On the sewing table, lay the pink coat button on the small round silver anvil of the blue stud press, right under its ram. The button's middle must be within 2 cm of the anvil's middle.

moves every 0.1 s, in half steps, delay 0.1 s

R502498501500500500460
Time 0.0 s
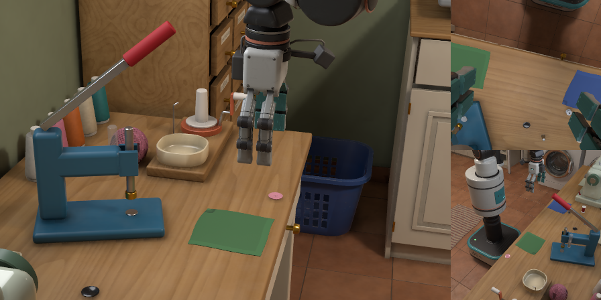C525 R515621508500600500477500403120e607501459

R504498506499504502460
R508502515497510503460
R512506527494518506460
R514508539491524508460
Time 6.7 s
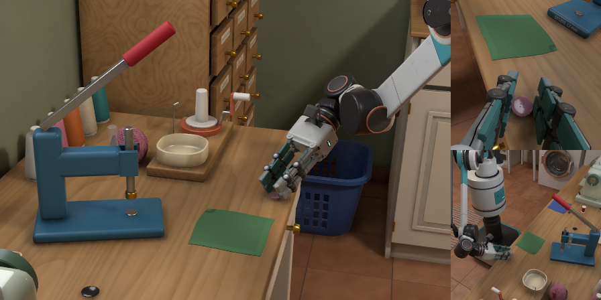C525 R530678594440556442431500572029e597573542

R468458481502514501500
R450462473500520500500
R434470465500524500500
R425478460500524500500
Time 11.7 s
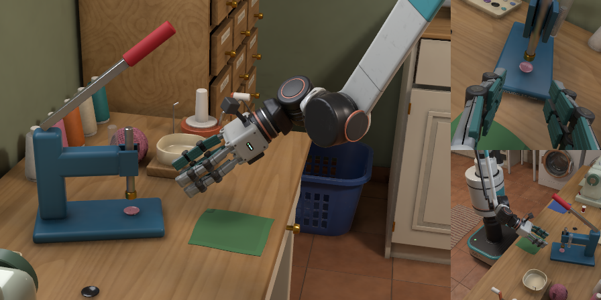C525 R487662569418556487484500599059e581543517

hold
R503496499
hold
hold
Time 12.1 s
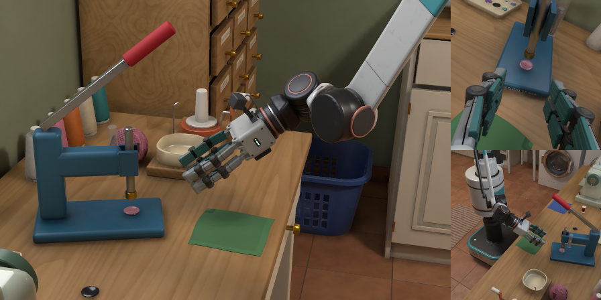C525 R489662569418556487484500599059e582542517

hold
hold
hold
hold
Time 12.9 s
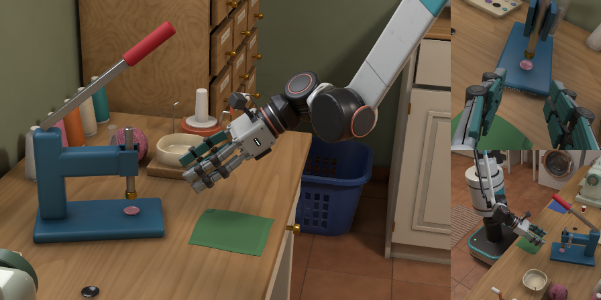C525 R489662569418556487484500599059e582542517

done
